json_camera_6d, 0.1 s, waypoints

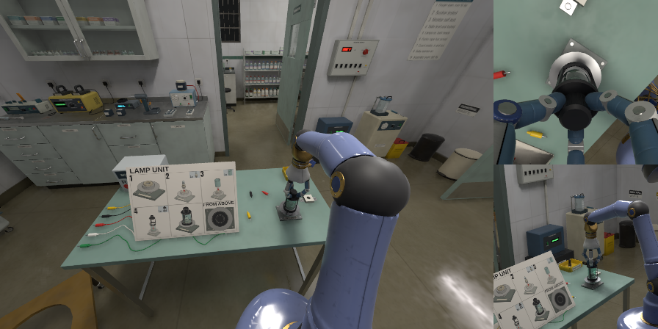R 199 121 702, 1 81 59, 13 58 -80, 25, tips 0 -20 145, 17 10 146, -18 11 145. Camera 1466, 0 -81 -59
{"arm": {"position": [0.199, 0.121, 0.702], "rotation": [0.992, -0.079, 0.099, 0.127, 0.584, -0.802], "gripper": 0.025, "thumb": [0.000, -0.020, 0.145], "index": [0.017, 0.010, 0.146], "middle": [-0.018, 0.011, 0.145]}}

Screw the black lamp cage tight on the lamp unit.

{"arm": {"position": [0.198, 0.120, 0.701], "rotation": [0.992, -0.081, 0.102, 0.130, 0.583, -0.802], "gripper": 0.010, "thumb": [0.000, -0.014, 0.142], "index": [0.007, 0.006, 0.141], "middle": [-0.010, 0.005, 0.141]}}
